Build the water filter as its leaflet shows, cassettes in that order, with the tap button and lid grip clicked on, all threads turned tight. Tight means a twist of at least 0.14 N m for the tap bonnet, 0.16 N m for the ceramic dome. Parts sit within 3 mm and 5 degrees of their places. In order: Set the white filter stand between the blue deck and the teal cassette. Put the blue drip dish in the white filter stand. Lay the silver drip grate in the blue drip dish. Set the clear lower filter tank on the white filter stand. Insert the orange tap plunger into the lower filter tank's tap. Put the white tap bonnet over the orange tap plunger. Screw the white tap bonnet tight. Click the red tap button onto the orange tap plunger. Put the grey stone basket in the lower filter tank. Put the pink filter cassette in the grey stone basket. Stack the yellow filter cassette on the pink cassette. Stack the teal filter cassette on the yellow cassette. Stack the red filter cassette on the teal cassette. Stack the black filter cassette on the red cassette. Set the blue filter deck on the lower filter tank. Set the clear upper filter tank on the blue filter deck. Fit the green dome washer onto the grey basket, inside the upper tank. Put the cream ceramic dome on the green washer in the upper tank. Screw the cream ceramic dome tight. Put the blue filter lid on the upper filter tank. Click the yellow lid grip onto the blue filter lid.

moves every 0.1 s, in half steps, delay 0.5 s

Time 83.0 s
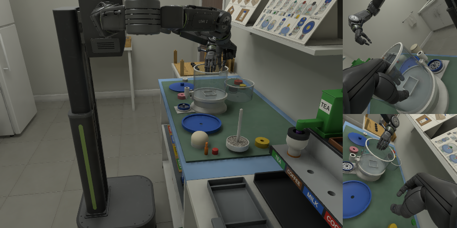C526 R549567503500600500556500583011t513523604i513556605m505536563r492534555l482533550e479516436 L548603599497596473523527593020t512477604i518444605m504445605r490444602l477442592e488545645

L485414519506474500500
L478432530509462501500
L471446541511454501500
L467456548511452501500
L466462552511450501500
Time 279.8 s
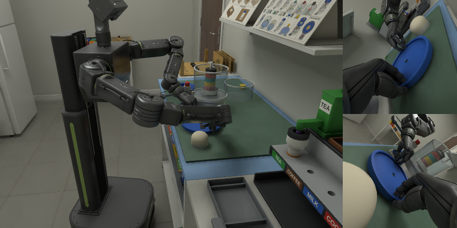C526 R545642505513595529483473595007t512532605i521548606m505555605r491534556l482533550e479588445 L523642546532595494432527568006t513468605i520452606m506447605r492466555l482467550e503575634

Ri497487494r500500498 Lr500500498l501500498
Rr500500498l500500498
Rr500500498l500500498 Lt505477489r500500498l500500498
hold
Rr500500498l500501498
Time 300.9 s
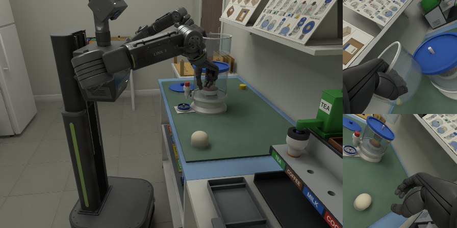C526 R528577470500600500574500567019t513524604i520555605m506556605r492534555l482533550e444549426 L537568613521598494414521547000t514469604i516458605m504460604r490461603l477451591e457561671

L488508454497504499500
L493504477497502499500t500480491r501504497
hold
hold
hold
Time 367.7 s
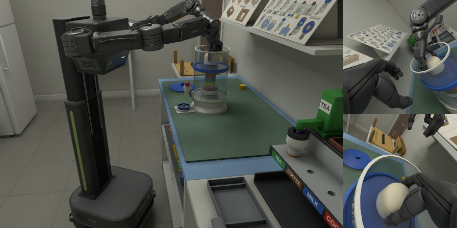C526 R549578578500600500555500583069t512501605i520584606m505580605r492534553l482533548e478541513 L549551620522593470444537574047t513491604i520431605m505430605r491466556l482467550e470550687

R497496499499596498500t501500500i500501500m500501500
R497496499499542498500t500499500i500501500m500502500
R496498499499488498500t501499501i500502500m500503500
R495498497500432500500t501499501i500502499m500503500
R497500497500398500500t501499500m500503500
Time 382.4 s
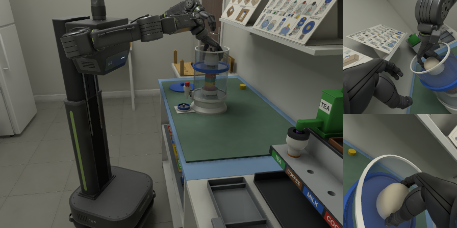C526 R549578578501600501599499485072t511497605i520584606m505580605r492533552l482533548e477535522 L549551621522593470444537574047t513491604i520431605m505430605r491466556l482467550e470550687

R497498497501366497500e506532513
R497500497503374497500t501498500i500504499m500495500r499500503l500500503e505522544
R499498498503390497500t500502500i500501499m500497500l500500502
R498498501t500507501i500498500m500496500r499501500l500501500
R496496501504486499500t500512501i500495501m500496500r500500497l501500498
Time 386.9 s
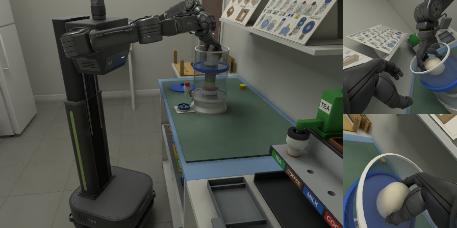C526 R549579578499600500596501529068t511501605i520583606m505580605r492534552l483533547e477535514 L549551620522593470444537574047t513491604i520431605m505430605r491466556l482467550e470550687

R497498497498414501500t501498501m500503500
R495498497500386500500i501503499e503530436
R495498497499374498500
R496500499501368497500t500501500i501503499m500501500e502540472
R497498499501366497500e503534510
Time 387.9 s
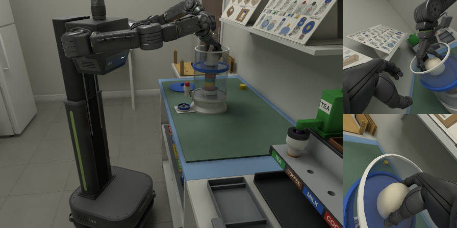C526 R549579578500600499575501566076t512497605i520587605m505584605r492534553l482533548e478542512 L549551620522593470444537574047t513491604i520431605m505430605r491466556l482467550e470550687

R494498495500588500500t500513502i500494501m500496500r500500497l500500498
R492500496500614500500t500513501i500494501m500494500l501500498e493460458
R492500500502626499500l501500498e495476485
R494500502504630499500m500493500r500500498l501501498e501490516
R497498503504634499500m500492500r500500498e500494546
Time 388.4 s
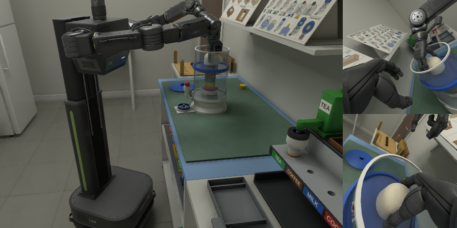C526 R550578578501600500545500589074t513496605i520585605m505580605r492534555l482533550e478541517 L549551621522593470444537574047t513491604i520431605m505430605r491466556l482467550e470550687

R498498501503626497500t501504500i500499500m500496500r500500499l500500499
R498498501501610497500t500501500i500501500m500501500r500500501l500499501
Rt500500501i500502500m500502500
R497496499499516498500t501499501i500503500m500503500
R496498499498458501500t501499501i500503500m500503500
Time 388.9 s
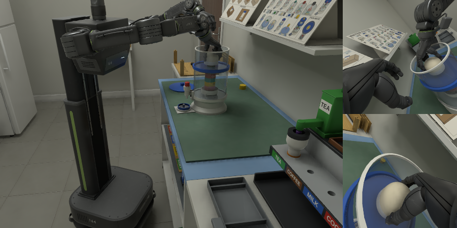C526 R549579578499600500596501529067t511501605i520582606m505579605r492534551l483534547e477536513 L549551620522593470444537574047t513491604i520431605m505430605r491466556l482467550e470550687

R497498497498414501500t502499500m500503500
R497500497500386500500
R499498496499372498500
R497498497501368497500e504546474
R497498497501366497500t499501500e505532509
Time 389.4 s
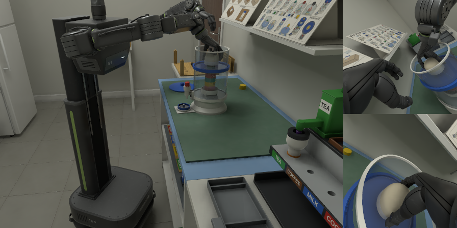C526 R549578578501600501600499491074t511497605i520585606m505582605r492534552l482533548e477535520 L549551621522593470444537574047t513491604i520431605m505430605r491466556l482467550e470549687

R497498499501374497500t500497499i500503499m500495500r500500503l500500503e501518544
R497498499503390497500i500502499e504506572
Rm500495500l500500502
R496496499503486497500t500503501i500499500m500500501
R496498499501542497500t500509502i500497501m500498500r499500499l500500498
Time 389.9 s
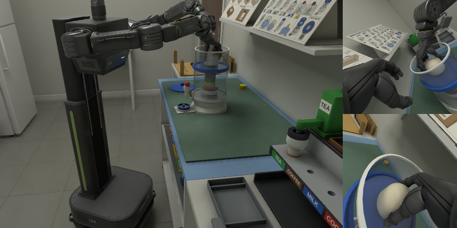C526 R549579578499600499575501566075t512497605i520585606m505584605r492534552l482533548e478542512 L549551620522593470444537574047t513491604i520431605m505430605r491466556l482467550e470550687

R494498495500588500500t500514502i500496501m500497500r500500497
R494498495502614499500t501512502m500496500l501500498e494454460
R494498500502626499500t501509501i499495501m500495500l501500498e494468487
R496498501504630499500m500493500r500500498
R499498503504634499500r500500498l500500498e501494550
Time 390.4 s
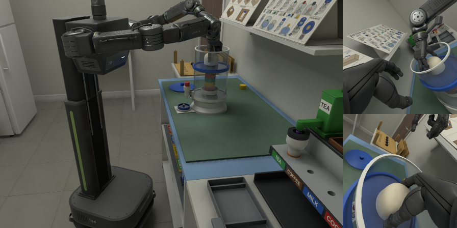C526 R549579578501600500545500589073t512496605i520584606m505579606r492534555l482533550e478542517 L549551621522593470444537574047t513491604i520431605m505430605r491466556l482467550e470550687

R498498501503626497500t501503500i500498500m500497500r500500499l500500499
R498496501501610497500t500501500i500501500m500501500r500500501l500500501
R496496499501582497500t500500501i500503499m500502500
R496496499500550500500t501499500i500503499m500503500
Rt501500500i500502499
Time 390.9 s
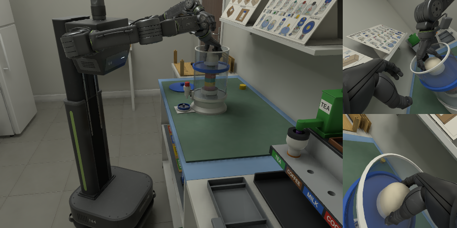C526 R549579578500600500596500529069t512500606i519582606m505579605r492534551l483533547e477535514 L549551620522593470444537574047t513491604i520431605m505430605r491466556l482467550e470550687

R497498497500510500500m500502500
hold
hold
Rt501502501i500503499
R496498499500502500500i500504499
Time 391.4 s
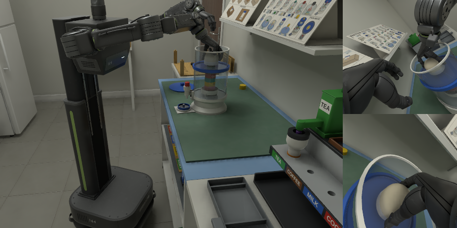C526 R549578578501600501597499477074t511496605i520584606m505581605r492534552l482533548e477535524 L549551621522593470444537574047t513491604i520431605m505430605r491466556l482467550e470550687

R494498500500504500500
R494500500500492500500t501503501
R496500499500468500500i500499500
R497500499500434500500i500497501
R497500497500404500500t501502500i500497501e506520431
R496500495499382498500
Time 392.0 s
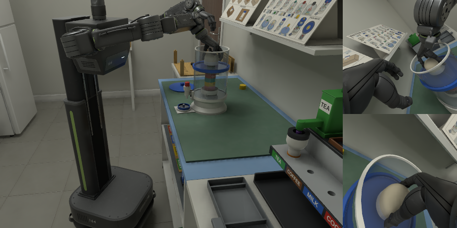C526 R549578578501600501597499475075t512496605i520585606m505582605r492534552l482533548e477535525 L549551620522593470444537574047t513491604i520431605m505430605r491466556l482467550e470550687

R496498495499370498500
R497498497501364497500i500498500e503546470
R497498499501364497500t499500500e504534507
R497498499503372497500t499496499i500502499m500495500r499500503l500500502e504520541
R498496501503388497500t500501500i500501500m500498500e502506575
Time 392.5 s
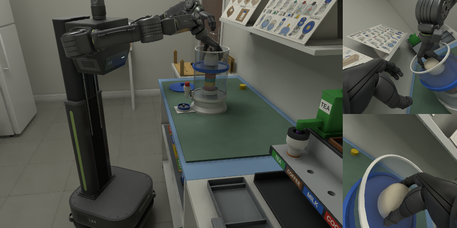C526 R549579579500600500600500509073t513499606i520585606m505582605r492534552l482533548e477537515 L549551621522593470444537574047t513491604i520431605m505430605r491466556l482467550e470549687

Rt500506501i500498501m500496500r500500501l500501500
R496496501503484497500t500512501i500495502m500495500r500500498l500500498e500484515
R496496499501542497500t500510501l501500498
R494498495500588500500i500496501r500500498l501500498e493460444
R492498496500614500500t501510501i499496501m500496500r500500498l501500498e493466456
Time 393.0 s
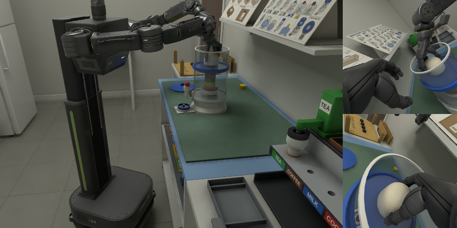C526 R549579578499600499556501583073t513498605i520585605m505581605r492534553l482533549e478543515 L549551620522593470444537574047t513491604i520431605m505430605r491466556l482467550e470550687

R494498500502626499500r500500498e495478485
R496498501502632499500i499495501r500500498l500500498e497488518
R498498501501634497500r500500498l500500498e501494550
R498498501501626497500t501505501i500498501m500498500r500500499l500500499
R496496501501610497500t500501500i500500501m500501500r500500501l500500501
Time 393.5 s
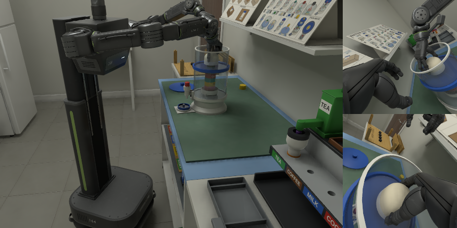C526 R549579578500600500562500579069t512500605i520584606m505579605r492534552l483533547e477538512 L549551620522593470444537574047t513491604i520431605m505430605r491466556l482467550e470550687

R496496499t500499500i500501500
R496496499499514498500i500502499m500502500
R497498497497458499500t501498500m500502500
R497498497497412499500i500501500
R496498495499386498500e506530437
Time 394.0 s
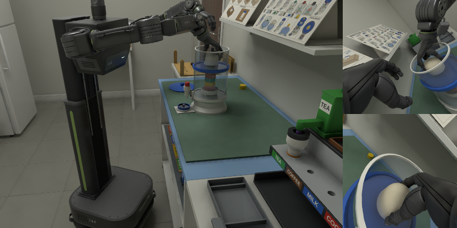C526 R549579578500600501600500504070t512500605i520584606m505579605r492533549l482533545e477535519 L549551620522593470444537574047t513491604i520431605m505430605r491466556l482467550e470550687

R497498497499374498500t500497500m500504500r500500502l500500501
R497498497501368497500t500496499i500499500l500500502e505540475
R497498499501366497500m501503500l500500502e505536511
R497498499501374497500t501503500i500496500m501496500r500501504l500500503e502524541
R498498501503390497500i500495500e502510573
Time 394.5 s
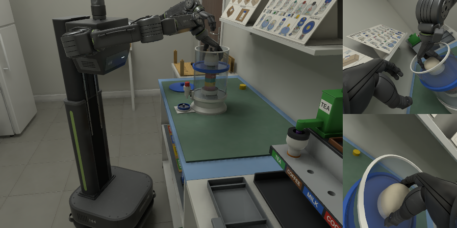C526 R549579578500600500599500511075t512498605i520587605m504582605r492533551l482533546e477538515 L549551620522593470444537574047t513491604i520431605m505430605r491466556l482467550e470549687

Ri500495500
R496496501503486497500t500503500i500495500m500495500
R496496499501542497500t500501500i500499500m500499500
R495498497500588500500t500505501i500498501m500498500r500500499
R492500496501614502500t501510501i499496501m500497500r500500497l501500498e491454459
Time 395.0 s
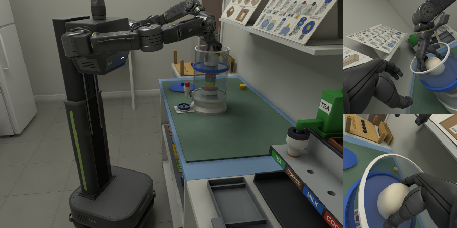C526 R549579578500600499556501583075t512496605i520583605m505584605r492534554l482533549e478543516 L549551620522593470444537574047t513491604i520431605m505430605r491466556l482467550e470550687

R493498498503626501500t501511501i499495501m500496500e496470487
R494498502504632499500i499493501m500494500e499482517
R496498501501634497500r500500498l500500498e500494546
R498498501501626497500t501504500i500496500m500497500r500500499l500500499
R498498501501610497500t501500500i500501500m500501500r500500501l500500501
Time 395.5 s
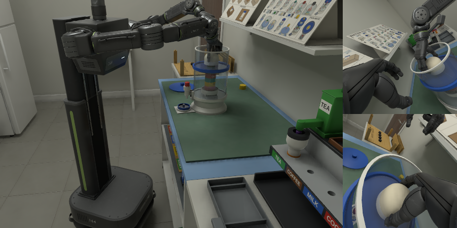C526 R549579578501600500562500579068t512499605i520580606m505580605r492534555l482533550e477539512 L549551620522593470444537574047t513491604i520431605m505430605r491466556l482467550e470550687

Rt500499500
R496496499499516498500t500499500i500503500m500502500r500500501l500500501
R495498497497458499500t501498501i500503500m500503500
R497498497498412501500t501498500i500503500m500503500
R496498495500386500500t501497500i500502500m500504500e506530437
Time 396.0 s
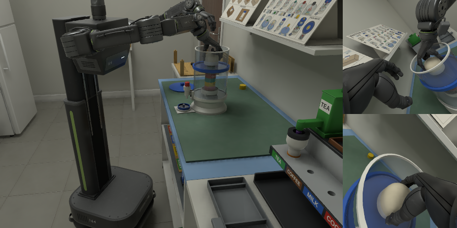C526 R549579578500600501600500504067t511501605i520580606m505580605r492534552l482533547e477536519 L549551620522593470444537574047t513491604i520431605m505430605r491466556l482467550e470550687

R497498497500372500500t501497499i500502500r500500501l500500501
R497498497501368497500t501496499m500502500r500500502e505536475
R497498499501366497500e502536508
R497498499503376497500t500505500i500497500m500495500l500500501e504524539
R498498501503390497500i500501500m500496500e504510574
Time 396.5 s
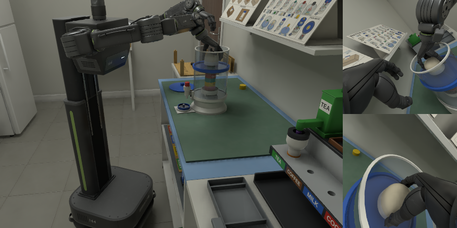C526 R549579579500600500599500511074t512498605i520585606m505584605r492534553l482533548e477538515 L549551620522593470444537574047t513491604i520431605m505430605r491466556l482467550e470549687

R498496501503430497500i500501500m500496500
R496496501503486497500t500503500m500495500e499486511
R496496499501542497500t500499500i500499500m500499500
R494498495500588500500t500505501i500496501m500499500e493460445
R492500496501614502500t501510501i500495501m500498500r499500498l500500498e491460459
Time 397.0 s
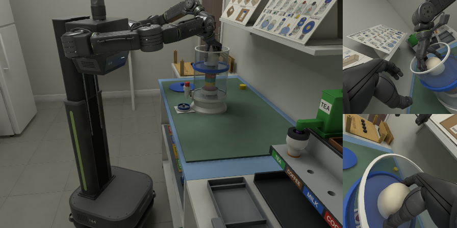C526 R549579578500600499556501583075t513497605i520585606m505584605r492534555l482533549e478543515 L549551620522593470444537574047t513491604i520431605m505430605r491466556l482467550e470550687

R493500498503626501500t501514501i499496501m500495500l501500498e495476485
R496500501504630499500i499496501r500500497e499486517
R498500501503634497500t501511500i499495501l501500498e502496547
R498498501501626497500t501505500i500498500m500498500r500500499l500500499
R497498499501612497500t500499500i500501500m500501500r500500501l500500501
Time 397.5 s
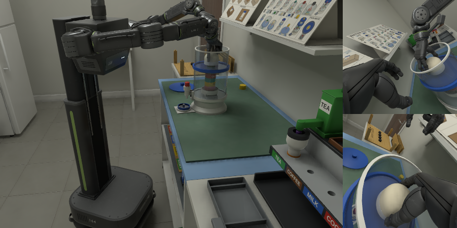C526 R549578578501600499562500579071t512499605i520584606m505581605r492534555l482533550e477538512 L549551620522593470444537574047t513491604i520431605m505430605r491466556l482467550e470550687

R497498499499582498500
R495498497499550498500t500499500i500502499m500502500l500500501
R495498497t500498500m500503500
Rt500497500m500503500
Ri500502499
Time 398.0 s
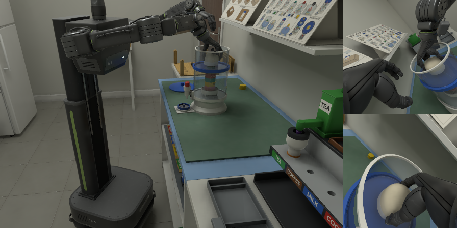C526 R549579578500600501600500504069t512500604i520583606m505580605r492534552l482533547e477535519 L549551620522593470444537574047t513491604i520431605m505430605r491466556l482467550e470550687

Ri500503499
Ri500504499
R495500497500502500500
R494500495500506500500i500504499
R494500495500494500500i500501500
